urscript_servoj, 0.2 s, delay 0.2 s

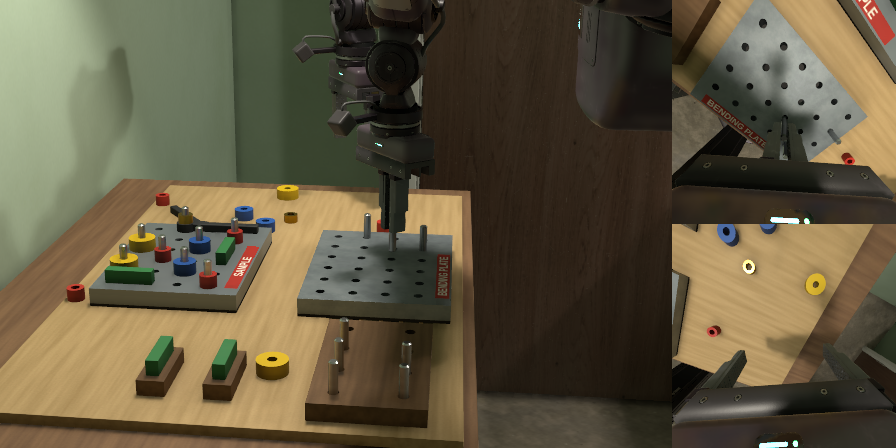R joints 121 61 -134 108 -70 8 -77, 444 -336 118, 0 0 -100, 50 -87 0, 110. L joints 101 8 -111 108 -68 5 48, 363 -20 90, 0 1 -100, 63 -78 0, 9. Torso joints 778. Base. Camera 297 1242 523, 11 -94 -33, -99 -11 0
servoj([2.1087, 1.0691, -2.3396, 1.8878, -1.2226, 0.1453, -1.3446]) # right
rq_move(0) # right
servoj([1.7702, 0.1384, -1.9457, 1.8863, -1.1846, 0.0805, 0.8342]) # left
rq_move(235) # left
set_torso([0.778])
set_base([0.000, 0.000, 0.0000])

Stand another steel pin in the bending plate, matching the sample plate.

servoj([2.1092, 1.0697, -2.3395, 1.8877, -1.2225, 0.1460, -1.3457]) # right
servoj([1.7571, 0.1286, -1.9528, 1.8711, -1.1759, 0.0687, 0.8291]) # left
rq_move(255) # left
set_base([0.000, 0.000, 0.0003])
